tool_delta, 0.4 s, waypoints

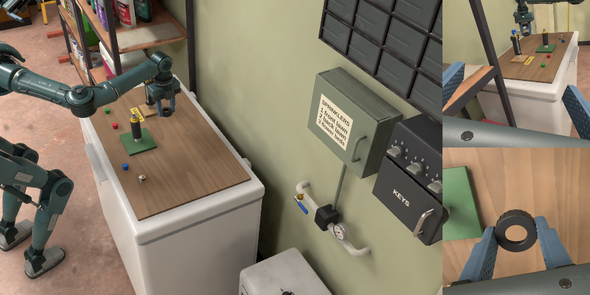R -200 1020 1361, 0 100 0, 83 0 55, 42. L -827 865 1878, 81 7 -59, -56 41 -72, 110. Base. Camera 1142, 0 66 75, 100 -1 0

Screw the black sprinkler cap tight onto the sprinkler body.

R507454460500500426490 L500500500
